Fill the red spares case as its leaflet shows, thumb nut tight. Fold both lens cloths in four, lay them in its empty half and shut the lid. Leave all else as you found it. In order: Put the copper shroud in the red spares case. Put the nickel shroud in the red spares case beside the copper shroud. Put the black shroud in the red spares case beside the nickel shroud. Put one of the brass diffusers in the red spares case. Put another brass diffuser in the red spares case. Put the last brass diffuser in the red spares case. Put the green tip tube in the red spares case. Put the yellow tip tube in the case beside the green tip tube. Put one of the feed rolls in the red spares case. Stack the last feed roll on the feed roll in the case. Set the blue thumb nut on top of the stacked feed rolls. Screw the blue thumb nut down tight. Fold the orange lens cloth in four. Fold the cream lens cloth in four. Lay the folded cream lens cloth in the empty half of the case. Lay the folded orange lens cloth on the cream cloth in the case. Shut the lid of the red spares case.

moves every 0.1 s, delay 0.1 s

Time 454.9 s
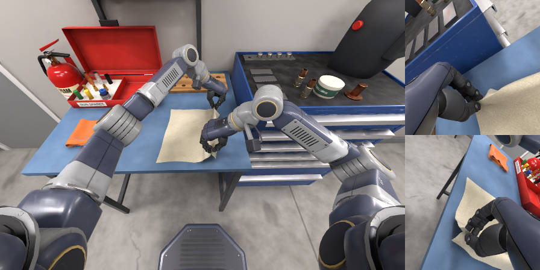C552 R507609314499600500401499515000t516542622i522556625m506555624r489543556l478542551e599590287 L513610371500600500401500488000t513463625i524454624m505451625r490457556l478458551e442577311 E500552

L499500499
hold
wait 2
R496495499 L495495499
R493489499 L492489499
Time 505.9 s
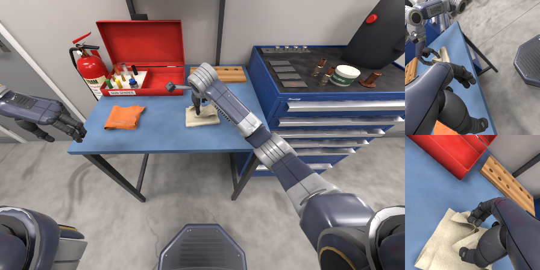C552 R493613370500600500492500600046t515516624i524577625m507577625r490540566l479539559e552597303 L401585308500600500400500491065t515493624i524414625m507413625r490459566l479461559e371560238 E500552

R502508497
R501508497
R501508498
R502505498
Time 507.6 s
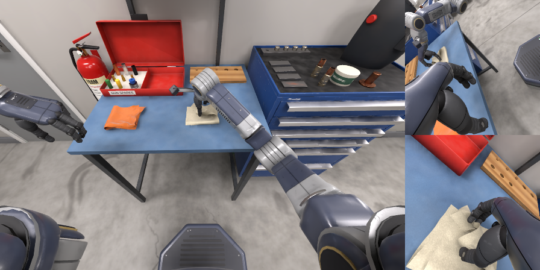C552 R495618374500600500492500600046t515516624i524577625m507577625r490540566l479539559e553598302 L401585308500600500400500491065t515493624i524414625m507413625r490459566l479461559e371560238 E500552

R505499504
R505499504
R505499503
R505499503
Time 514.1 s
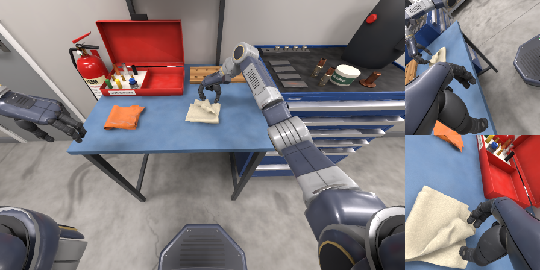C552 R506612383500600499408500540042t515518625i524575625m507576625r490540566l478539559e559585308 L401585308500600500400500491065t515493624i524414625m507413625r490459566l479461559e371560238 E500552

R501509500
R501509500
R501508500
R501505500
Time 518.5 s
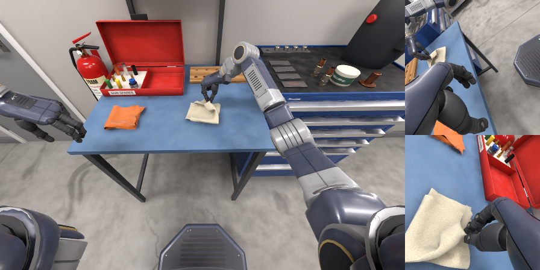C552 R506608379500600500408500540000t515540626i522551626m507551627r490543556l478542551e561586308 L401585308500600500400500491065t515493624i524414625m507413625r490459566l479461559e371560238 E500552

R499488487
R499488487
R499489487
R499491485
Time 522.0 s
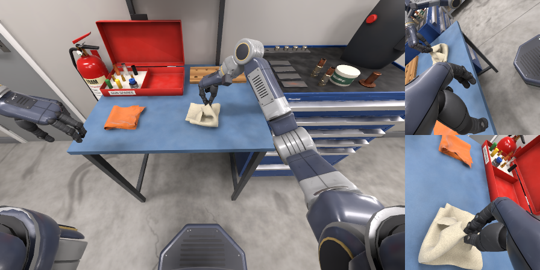C552 R504602367500600499408500540000t515540626i522551626m507551627r490543556l478542551e564591305 L401585308500600500400500491065t515493624i524414625m507413625r490459566l479461559e371560238 E500552

R503510511e500496502
R503510511
R503509510
R502509507
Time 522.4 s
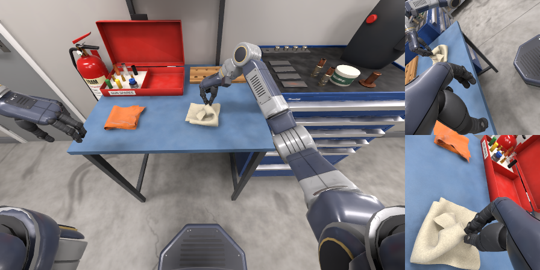C552 R504606372500600499408500540000t515540626i522551626m507551627r490543556l478542551e564590305 L401585308500600500400500491065t515493624i524414625m507413625r490459566l479461559e371560238 E500552

R502508505
R502509504
R502508504
R502509504
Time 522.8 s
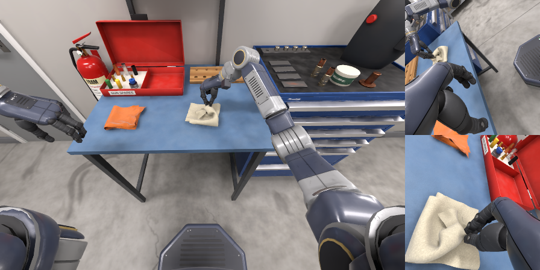C552 R505611375500600500408500540000t515540626i522551626m507551627r490543556l478542551e563590305 L401585308500600500400500491065t515493624i524414625m507413625r490459566l479461559e371560238 E500552

R501508504
R501505502
hold
hold
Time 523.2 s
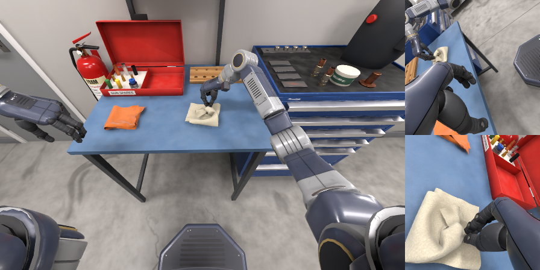C552 R505613376500600500408500540000t515540626i522551626m507551627r490543556l478542551e562591305 L401585308500600500400500491065t515493624i524414625m507413625r490459566l479461559e371560238 E500552

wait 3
R501501499t504532485
R501503499t503525489i499489495m498488492r500499502l500499501
R501503499t501506496i501502499m499502497r500498507l500499503
Rt500489499i501514500m498513499r500498506l501497506
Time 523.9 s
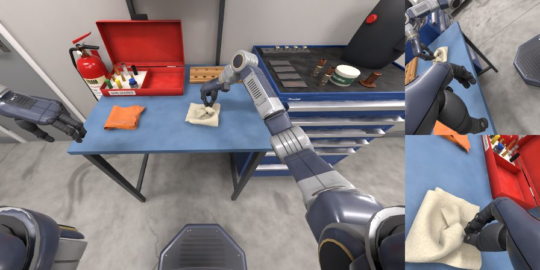C552 R505614376500600500408500540000t515540626i523551626m508551627r490542556l478541551e562591305 L401585308500600500400500491065t515493624i524414625m507413625r490459566l479461559e371560238 E500552

Rt499486499i500516500m497515499l501498507
Rt500485500i500514500m498513500r500500502
Rt500493500i500505500m499505500r500500502
Rt500499500m500501500r500500502
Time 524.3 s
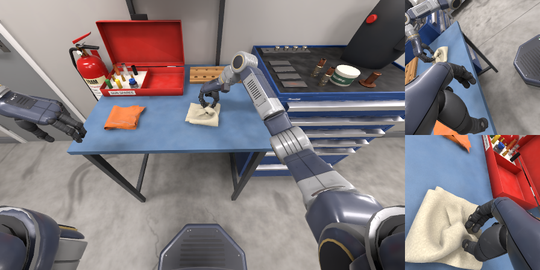C552 R505614376500600500408500540022t515528624i524566625m506566625r490540563l479539558e562591305 L401585308500600500400500491065t515493624i524414625m507413625r490459566l479461559e371560238 E500552

Rm501499500r500500502
Rt500498500i500502500m501502500r500500502
R501498498
R501497498t500496500i500504500m500504500
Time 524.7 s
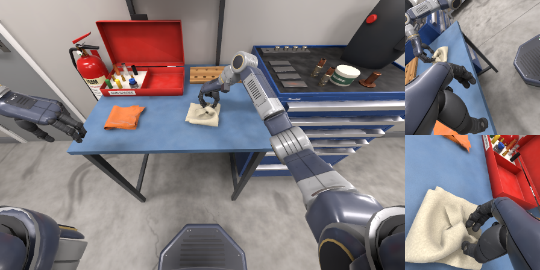C552 R505614376500600500408500540027t515526624i524568625m507568625r490540565l479539559e563591305 L401585308500600500400500491065t515493624i524414625m507413625r490459566l479461559e371560238 E500552

R501495499t500497500
R501492499t500497500i500503500m500503500
R500490499
R500489499
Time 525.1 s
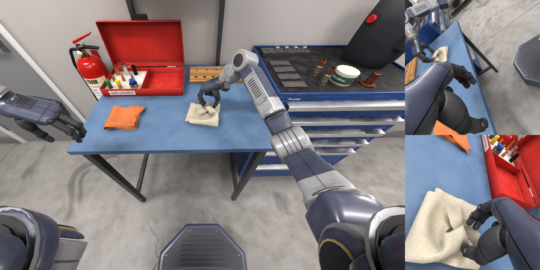C552 R505612376500600500408500540033t515523624i524571625m507571625r490540566l479539559e562590306 L401585308500600500400500491065t515493624i524414625m507413625r490459566l479461559e371560238 E500552

R501489499
R501489499
R501489499
R501489498500501500500
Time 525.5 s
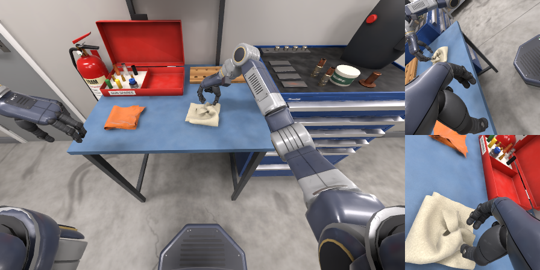C552 R505608376500600500408500540035t515522624i524572625m507572625r490540566l479539559e562588307 L401585308500600500400500491065t515493624i524414625m507413625r490459566l479461559e371560238 E500552

R500493496501506500500
R499497493501512500500
R498500491501515501500
R498500490501516501500
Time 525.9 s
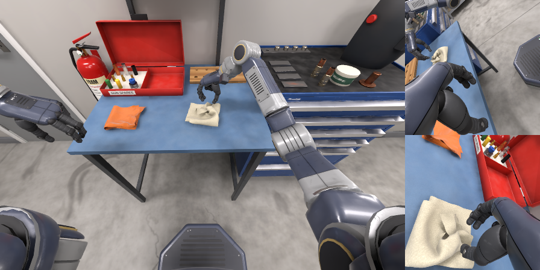C552 R505605375500600500412500548035t515522624i524572625m507572625r490540566l479539559e563589306 L401585308500600500400500491065t515493624i524414625m507413625r490459566l479461559e371560238 E500552

R499500491500516500500
R498500491500516500500e504507495
R498500491500516500500
R498500491501515500500
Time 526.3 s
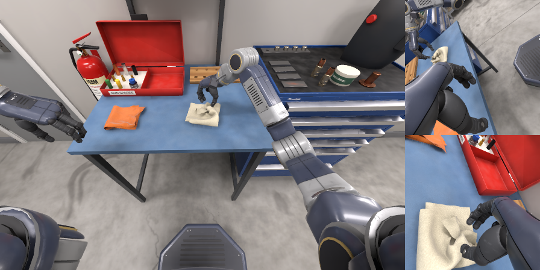C552 R503605371499600501426499568035t515522624i524572625m507572625r490540566l479539559e565595303 L401585308500600500400500491065t515493624i524414625m507413625r490459566l479461559e371560238 E500552

R498500491501515501500
R498499491501516501500
R498500491500516500500
R498500491500515500500
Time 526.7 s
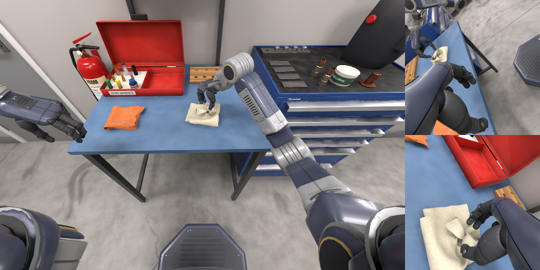C552 R502605368499600503445497583035t515522624i524572625m507572625r490540566l479539559e565598301 L401586308500600500400500491065t515493624i524414625m507413625r490459566l479461559e371560238 E500552

R498500491500515500500
R498500491501515500500
R498500491501516500500
R498500491500516500500
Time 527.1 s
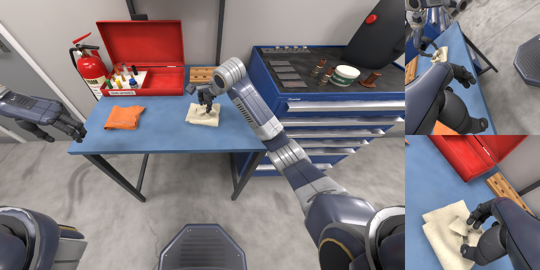C552 R501606365499600504465496594035t515522624i524572625m507572625r490540566l479539559e563600300 L401586308500600500400500491065t515493624i524414625m507413625r490459566l479461559e371560238 E500552

R498500491500515500500
R498499491501515500500
R498499491501516500500
R498500491501515500500e491497503
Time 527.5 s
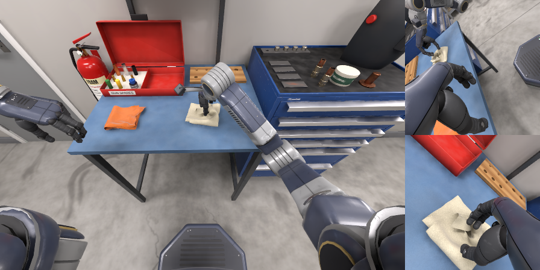C552 R500606361500600504489496599035t515522624i524572625m507572625r490540566l479539559e559601300 L401586308500600500400500491065t515493624i524414625m507413625r490459566l479461559e371560238 E500552

R498500491500515500500
R498500492500514500500
R499504494500509500500
R500508496
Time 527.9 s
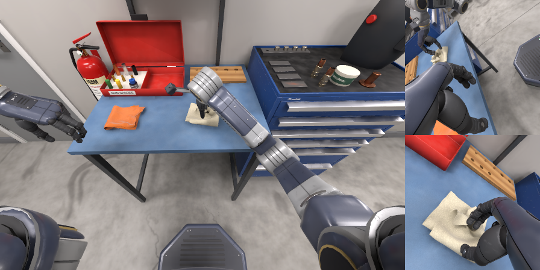C552 R499606358501600505512495599035t515522624i524572625m507572625r490540566l479539559e554600301 L401586308500600500400500491065t515493624i524414625m507413625r490459566l479461559e371560238 E500552

R501510498
R502510498
R502510498
R501510498
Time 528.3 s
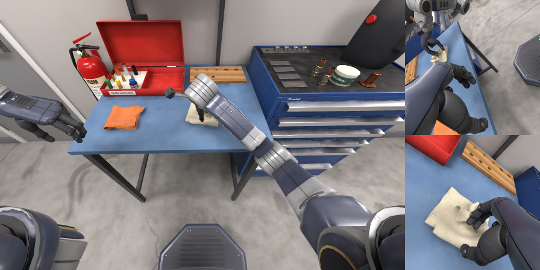C552 R499610357501600505514495599035t515522624i524572625m507572625r490540566l479539559e554603299 L401586308500600500400500491065t515493624i524414625m507413625r490459566l479461559e371560238 E500552

hold
hold
R501500499
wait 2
R501503499
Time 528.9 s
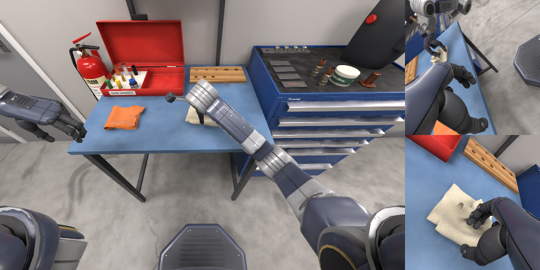C552 R499613357501600505514495599035t515522624i524572625m507572625r490540566l479539559e555604298 L401586308500600500400500491065t515493624i524414625m507413625r490459566l479461559e371560238 E500552

R501507498
R501508498
R500508498
R500508498
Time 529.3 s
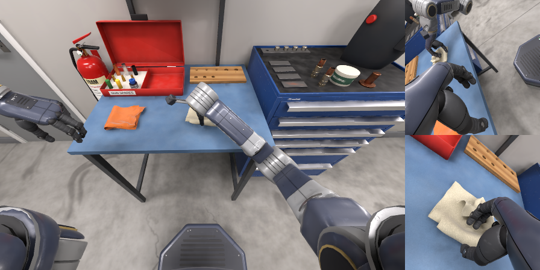C552 R499616356501600505514495599035t515522624i524572625m507572625r490540566l479539559e555606297 L401586308500600500400500491065t515493624i524414625m507413625r490459566l479461559e371560238 E500552

R501508498
hold
R501501499
hold
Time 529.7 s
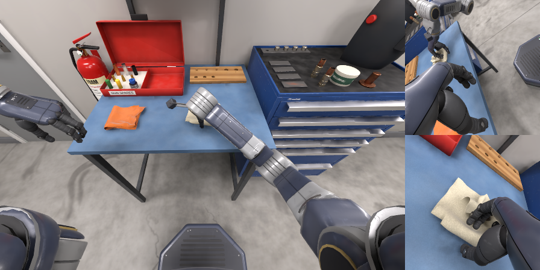C552 R499619356501600505514495599035t515522624i524572625m507572625r490540566l479539559e555608296 L401586308500600500400500491065t515493624i524414625m507413625r490459566l479461559e371560238 E500552

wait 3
R501500499
R501501499
hold
R501501500t500504500i500496500m500496500
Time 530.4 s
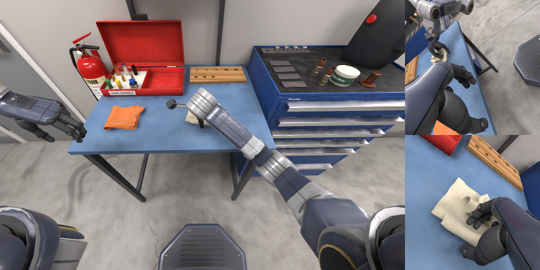C552 R499619356501600505514495599035t515522624i524572625m507572625r490540566l479539559e556608295 L401586308500600500400500491065t515493624i524414625m507413625r490459566l479461559e371560239 E500552

Rt500505500i500495500m500495500
Ri500495500m500495500
Rt500505500i500495500m500495500
Rt500504500i500495500m500495500
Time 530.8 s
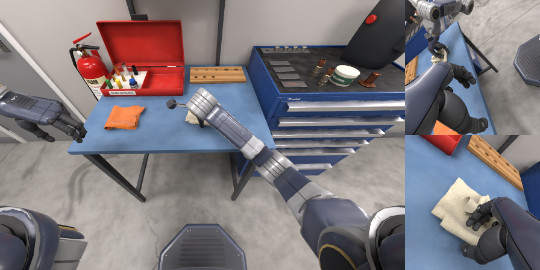C552 R499619356501600505514495599027t515525624i524567625m507567625r490540566l479539559e556608296 L401586309500600500400500491065t515493624i524414625m507413625r490459566l479461559e371560239 E500552

Rt500504500i500495500m500495500
Rt500505500i500494500m500495500
Rt500505500i500494500m500495500
Rt500506500i500494500m500495500
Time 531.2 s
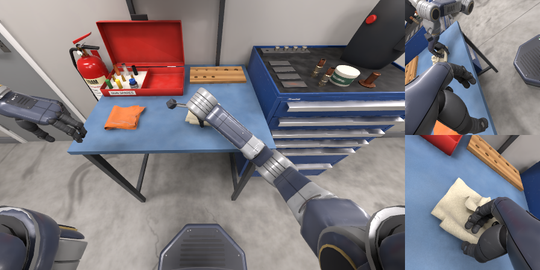C552 R499619356501600505514495599018t515528625i524561626m507561625r490540566l479539559e556608296 L401586309500600500400500491065t515493624i524414625m507413625r490459566l479461559e371560239 E500552

Rt500506500i500494500m500495500
Rt500506500i500494500m500495500
Rt500507500i500493500m500495500
Rt500508499i500493499m500494500
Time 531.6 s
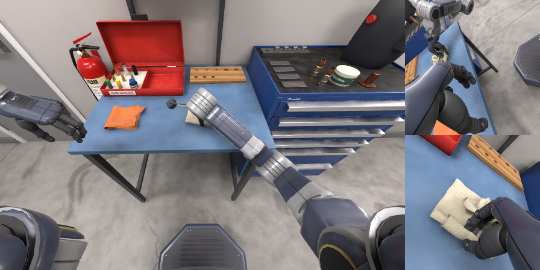C552 R499619356501600505514495599007t515532625i524554626m507555626r490540566l479539559e556608296 L401586309500600500400500491065t515493624i524414625m507413625r490459566l479461559e371560239 E500552

Rt500509499i499493498m500494500
Rt500510498m499493499
Rt501512497i498495499m499495498
R501501499t502524492i497490496m498490494r500500498l500501498
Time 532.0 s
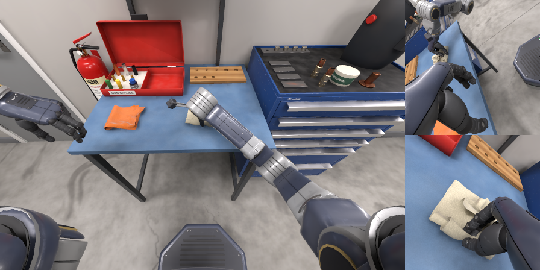C552 R499619356501600505514495599002t515533626i525550626m507551627r490540566l479539559e555608296 L401586309500600500400500491065t515493624i524414625m507413625r490459566l479461559e371560239 E500552

Rt503533486i495485493m498486491r500500497l501500497
Rt503535484i495485493m499485491l501501497
Rr500500497l501501497
Rr500500497
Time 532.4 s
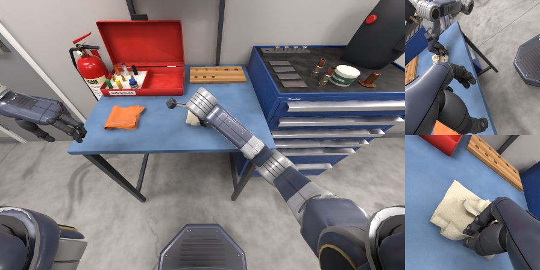C552 R499619356501600505514495599000t514534626i522548625m507549625r490540563l479539557e555608296 L401586309500600500400500491065t515493624i524414625m507413625r490459566l479461559e371560239 E500552

Rt504534485l500500498
R502500500i497484493r500500497l500500498
Rl500500498
R501501500r500501497l500501498
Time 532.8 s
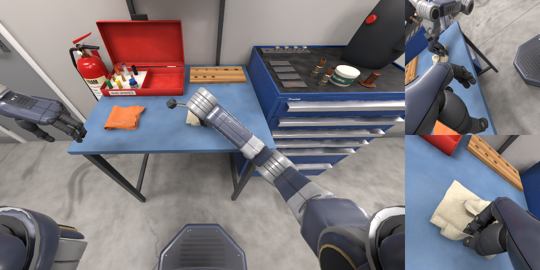C552 R499619357501600505514495599000t514535626i523549625m505549625r490540559l479540553e556608296 L401586309500600500400500491065t515493624i524414625m507413625r490459566l479461559e371560239 E500552

R501501500l500501498
hold
Rr500501499l500501499
hold
Rr500501499
Rr499501499
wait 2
R501498500r500501500
